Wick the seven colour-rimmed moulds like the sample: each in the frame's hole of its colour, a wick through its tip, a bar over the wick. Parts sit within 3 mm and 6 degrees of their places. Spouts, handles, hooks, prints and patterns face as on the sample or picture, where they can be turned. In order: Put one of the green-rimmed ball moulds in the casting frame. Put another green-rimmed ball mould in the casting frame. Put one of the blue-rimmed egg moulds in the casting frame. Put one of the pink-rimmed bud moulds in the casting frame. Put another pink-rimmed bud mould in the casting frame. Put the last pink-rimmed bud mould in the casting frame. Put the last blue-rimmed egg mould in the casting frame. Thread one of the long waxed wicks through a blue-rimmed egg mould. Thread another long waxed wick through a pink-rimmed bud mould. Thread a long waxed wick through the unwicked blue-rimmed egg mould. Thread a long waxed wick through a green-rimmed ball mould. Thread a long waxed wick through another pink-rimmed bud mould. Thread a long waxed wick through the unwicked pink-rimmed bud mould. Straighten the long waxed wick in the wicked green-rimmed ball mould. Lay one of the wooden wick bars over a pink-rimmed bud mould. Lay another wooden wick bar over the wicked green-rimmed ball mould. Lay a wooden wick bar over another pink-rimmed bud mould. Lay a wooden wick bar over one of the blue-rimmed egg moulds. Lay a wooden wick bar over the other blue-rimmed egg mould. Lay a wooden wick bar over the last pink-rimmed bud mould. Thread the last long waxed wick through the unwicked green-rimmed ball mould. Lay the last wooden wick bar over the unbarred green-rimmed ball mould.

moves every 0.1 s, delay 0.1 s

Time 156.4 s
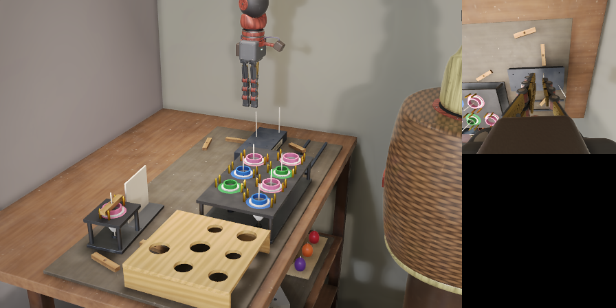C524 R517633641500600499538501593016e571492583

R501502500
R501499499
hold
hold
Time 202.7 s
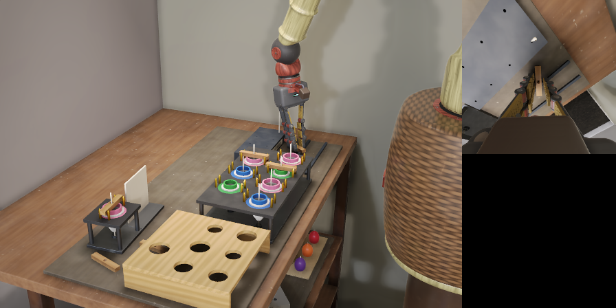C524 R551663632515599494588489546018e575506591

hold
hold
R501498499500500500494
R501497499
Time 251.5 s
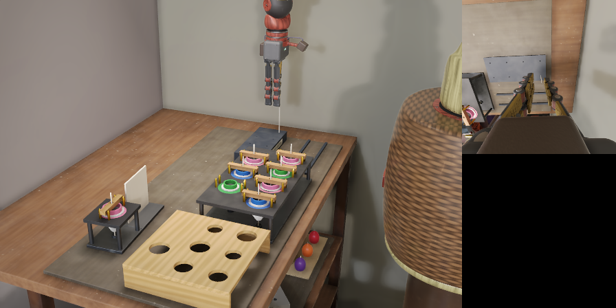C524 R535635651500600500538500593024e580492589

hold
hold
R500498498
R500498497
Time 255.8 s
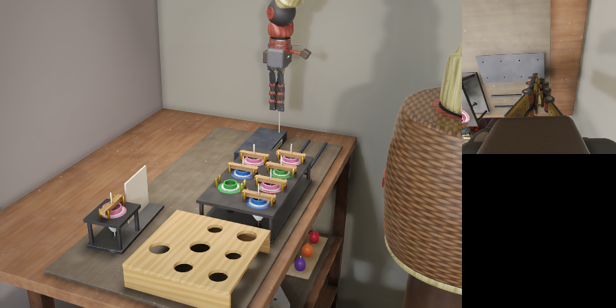C524 R537639652500600500538500592001e580495591

R493463476
R489470460
R485478450
R484483447
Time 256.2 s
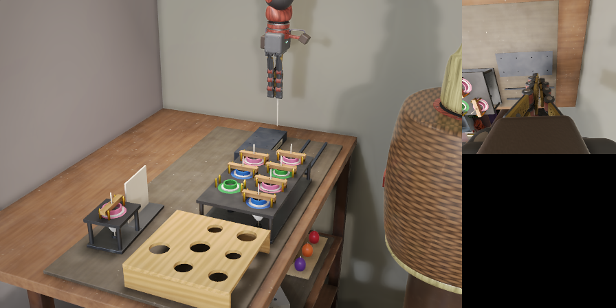C524 R534626641499600501538500593001e581484583

R484486446
R484486447
R485486447
R485486447
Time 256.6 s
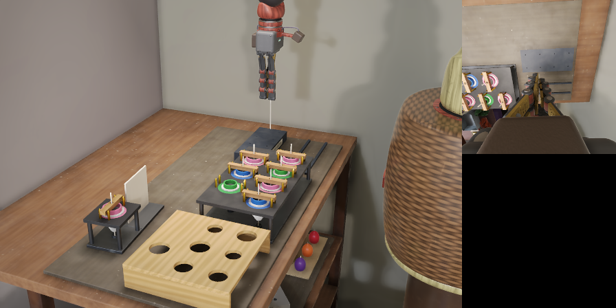C524 R528621620500600501538500593001e579475570

R484485447
R484485447
R484485446
R484486446
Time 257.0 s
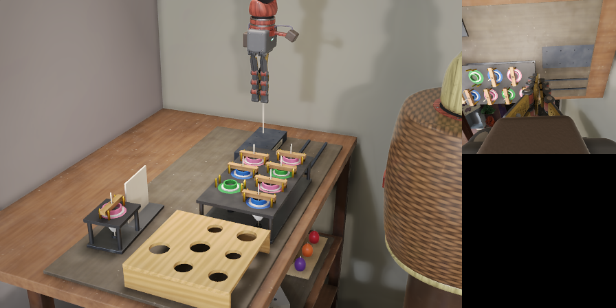C524 R521615598500600501538500593001e578468557

R484488446
R484490447
R484492447499500500500
R484495446
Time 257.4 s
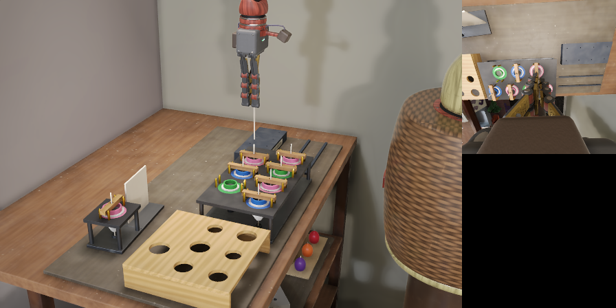C524 R514611577500600501538499593001e578463545

R484498446
R484500446
R484502446
R484503447499500500500
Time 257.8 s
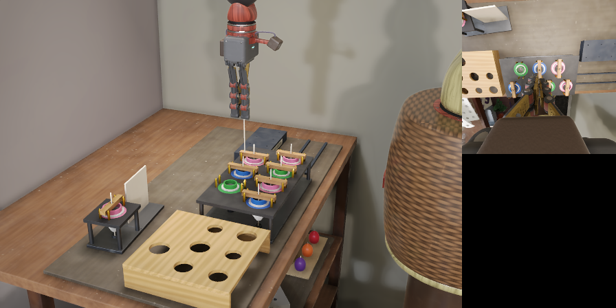C524 R508611554500600501538499593001e575462534

R484504447
R485505449
R487507455
R489509463
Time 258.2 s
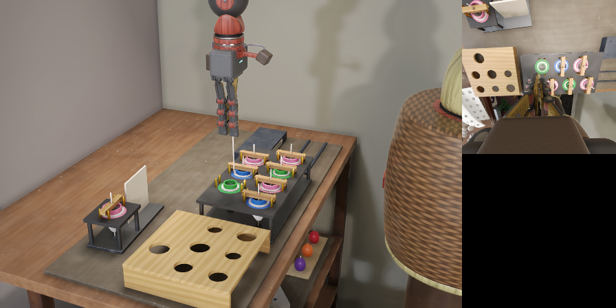C524 R502613533500600501538499593001e571463525

R493511476
R496511488
R499506497
R501501500
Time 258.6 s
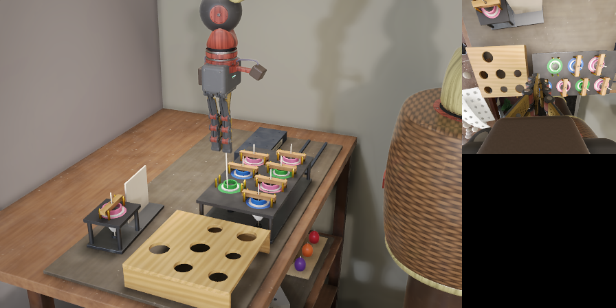C524 R499618524500600500538500593001e566467520

hold
hold
hold
hold
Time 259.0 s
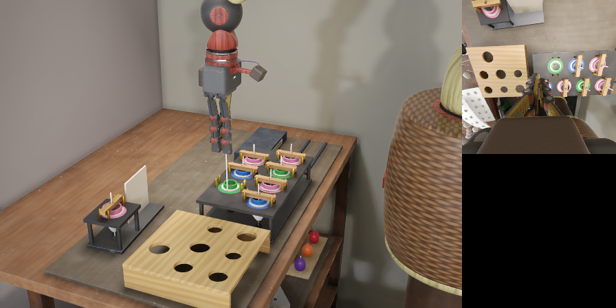C524 R499618524500600500538500593001e566467520

R501499502
R501499503
hold
hold
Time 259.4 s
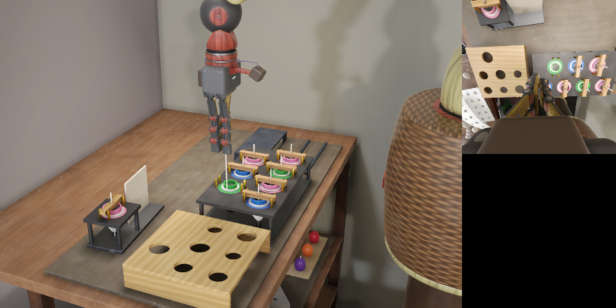C524 R498618524500600500538500593001e566467520

hold
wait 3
R500499495501498500500
R498500489503495500500
R495501479505491500500
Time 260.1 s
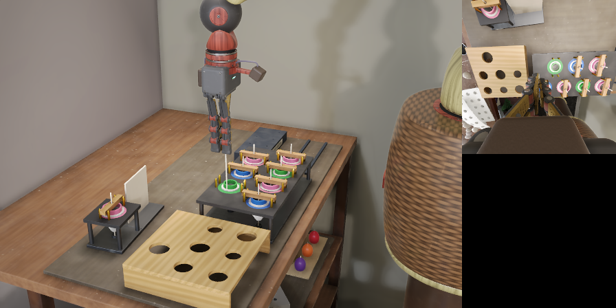C524 R498618524500600500537500593001e566467520

R493502470506488500500
R492503463508485500500
R491504459508483500500
R491504457509483500500
